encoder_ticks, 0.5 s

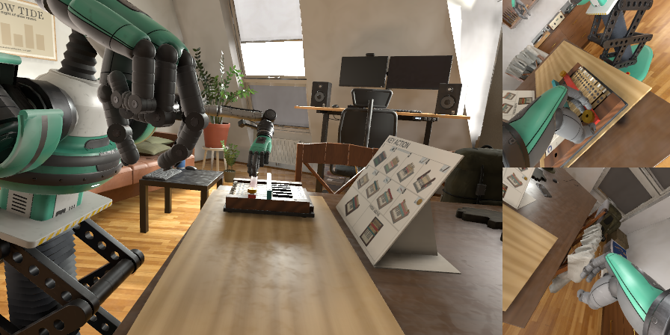R joints 144 97 -91 123 -90 91 -154, 420 -383 303, 1 0 -100, 100 -1 1, 22, tips 15 28 124, 24 65 125, 6 65 125, -10 40 66, -22 39 59. L joints 124 84 -118 67 128 -101 -113, 408 537 92, -1 1 -100, 12 99 1, 28, tips 15 -26 124, 24 -68 125, 6 -69 125, -10 -42 57, -22 -42 51. Torso joints 160. Base. Camera 545 -659 352, -12 97 -20, 99 14 5
3686,3150,1007,3446,1026,3087,300,22,15,28,124,24,65,125,6,65,125,-10,40,66,-22,39,59,3464,2999,709,2805,3503,903,760,28,15,-26,124,24,-68,125,6,-69,125,-10,-42,57,-22,-42,51,160,0,0,2048

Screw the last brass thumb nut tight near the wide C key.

3686,3150,1007,3445,1025,3086,300,22,14,28,124,24,65,125,6,65,125,-10,40,66,-21,39,59,3511,3283,791,3121,3314,1244,1441,30,15,-24,124,24,-68,125,6,-69,125,-10,-40,64,-21,-39,56,160,0,0,2048
